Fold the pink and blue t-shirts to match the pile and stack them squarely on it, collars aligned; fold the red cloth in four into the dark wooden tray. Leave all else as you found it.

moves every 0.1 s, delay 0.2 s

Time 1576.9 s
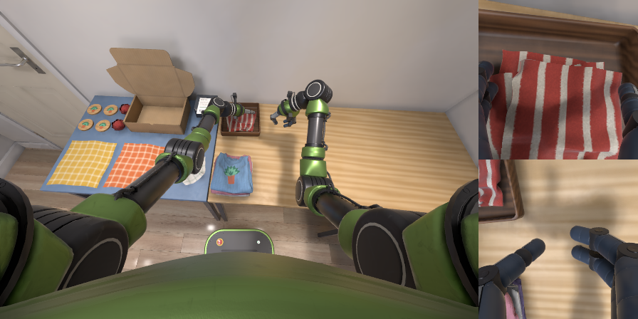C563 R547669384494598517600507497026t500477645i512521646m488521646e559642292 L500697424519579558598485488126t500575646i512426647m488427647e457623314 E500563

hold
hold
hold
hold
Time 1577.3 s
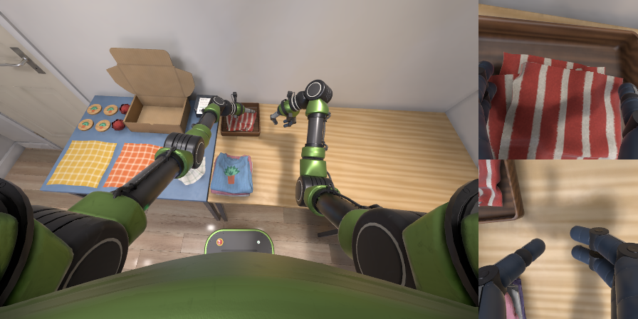C563 R547669384494598517600507497026t500477645i512521646m488521646e559642291 L500697425519579558598485488126t500575646i512426647m488426646e457620317 E500563

hold
hold
L499498496
hold
L499498496
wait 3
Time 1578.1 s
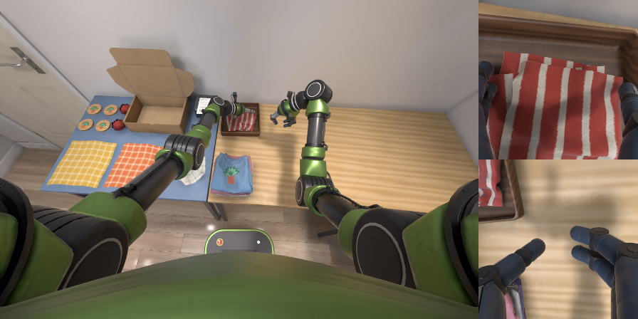C563 R547669384494598517600507497026t500477645i512521646m488521646e559642291 L500697425519579558598484488126t500575646i512426647m488426646e457621316 E500563

L500494498
L499490498
L499484498
L499480497
L499478497499499500500
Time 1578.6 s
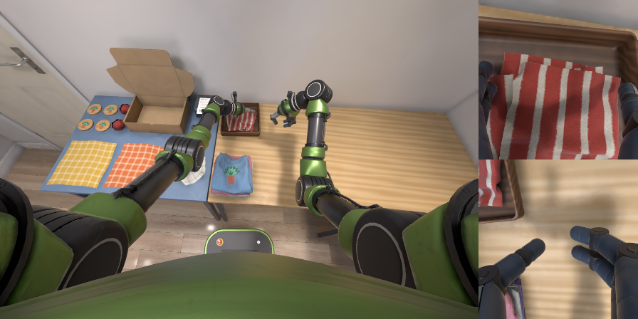C563 R547669384494598517600507497026t500477645i512521646m488521646e559642291 L500695425519579558598484488126t500575646i512426647m488426646e457622315 E500563

L499477496498499500500
L499478495497500500500
L499478493497500500500
L499479491497500500500
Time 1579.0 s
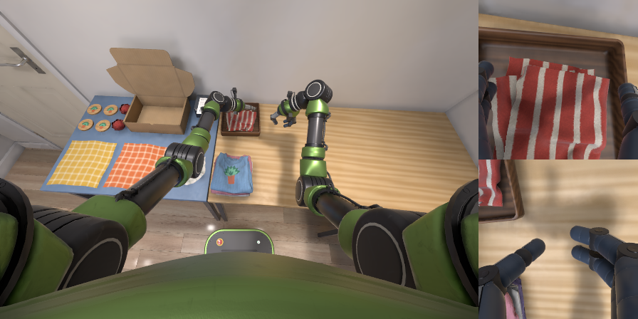C563 R547669384494598517600507497026t500477645i512521646m488521646e559642292 L500689424519580557598484489126t500575646i512426647m488426646e456626312 E500563

L499479489497500500500
L500479487497500500500
L500480485496500500500
L500481483496500500500
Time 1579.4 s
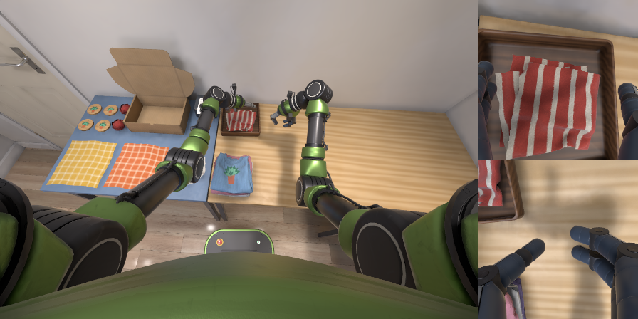C563 R547669384494598517600507497026t500477645i512521646m488521646e559642291 L500682422519582554598484490126t500575646i512426647m488426646e456629309 E500563

L500481482496500500500
L500485483
L500487486498500500500
hold
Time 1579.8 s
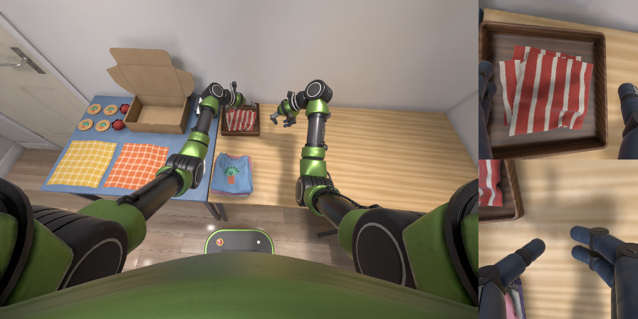C563 R547669384494598517600507497026t500477645i512521646m488521646e559642292 L500677416519584551598484490126t500575646i512426647m488426646e455632305 E500563

L500495495
hold
hold
hold
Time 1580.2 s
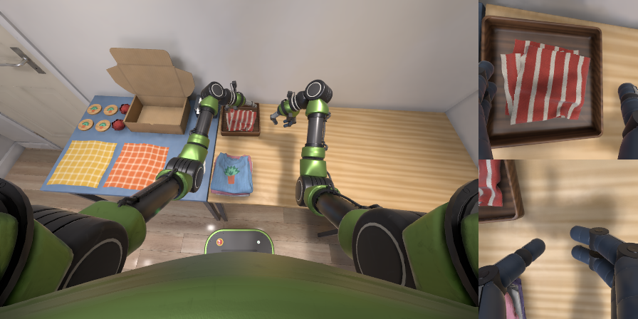C563 R547669384494598517600507497026t500477645i512521646m488521646e559642292 L500674414519585549598484490126t500575646i512426647m488426646e455634303 E500563

hold
hold
L500500500
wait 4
L499500501501500501500t500492500i500508500m500509500
